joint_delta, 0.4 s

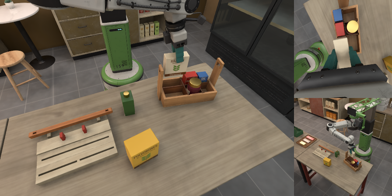R joints 28 94 -101 127 -97 67 13, 600 217 206, 2 21 -98, 100 -5 1, 38. Torso joints 498. Base. Camera 1107 -31 571, -64 15 -75, 23 97 -1

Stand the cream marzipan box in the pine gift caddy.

R501488483504480493511462
